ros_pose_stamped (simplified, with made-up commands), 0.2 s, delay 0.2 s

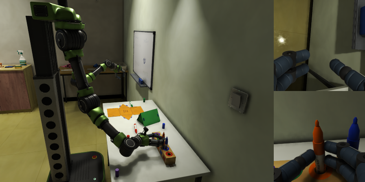R 576 -476 839, 99 -1 -11, -1 -100 2, 10, tips 0 -13 145, 12 14 147, -12 13 147. L 477 470 980, 41 35 -84, 90 -2 43, 29, tips 0 24 145, 12 -22 146, -12 -22 146. Base. Camera 209 -1281 1458, 23 91 -34, 97 -24 3
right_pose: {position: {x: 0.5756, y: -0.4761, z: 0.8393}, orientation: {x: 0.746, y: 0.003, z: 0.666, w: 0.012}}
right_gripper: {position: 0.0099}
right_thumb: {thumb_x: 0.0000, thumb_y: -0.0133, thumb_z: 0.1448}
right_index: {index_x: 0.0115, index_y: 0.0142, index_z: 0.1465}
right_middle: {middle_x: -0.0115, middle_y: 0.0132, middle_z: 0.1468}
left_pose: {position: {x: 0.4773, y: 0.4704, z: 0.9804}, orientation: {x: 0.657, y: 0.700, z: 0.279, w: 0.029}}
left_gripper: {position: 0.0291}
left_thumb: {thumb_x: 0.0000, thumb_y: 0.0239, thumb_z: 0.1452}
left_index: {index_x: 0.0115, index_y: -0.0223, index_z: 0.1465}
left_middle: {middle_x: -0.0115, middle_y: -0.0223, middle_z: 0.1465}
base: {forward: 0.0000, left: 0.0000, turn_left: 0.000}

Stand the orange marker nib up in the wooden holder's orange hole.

right_pose: {position: {x: 0.5758, y: -0.4762, z: 0.8386}, orientation: {x: 0.746, y: 0.003, z: 0.665, w: 0.012}}
right_gripper: {position: 0.0201}
right_thumb: {thumb_x: 0.0000, thumb_y: -0.0194, thumb_z: 0.1454}
right_index: {index_x: 0.0115, index_y: 0.0199, index_z: 0.1469}
right_middle: {middle_x: -0.0115, middle_y: 0.0188, middle_z: 0.1472}
left_pose: {position: {x: 0.4777, y: 0.4701, z: 0.9804}, orientation: {x: 0.657, y: 0.700, z: 0.279, w: 0.029}}
left_gripper: {position: 0.0293}
left_thumb: {thumb_x: 0.0000, thumb_y: 0.0241, thumb_z: 0.1459}
left_index: {index_x: 0.0115, index_y: -0.0227, index_z: 0.1466}
left_middle: {middle_x: -0.0115, middle_y: -0.0227, middle_z: 0.1466}
base: {forward: 0.0001, left: 0.0001, turn_left: 0.000}
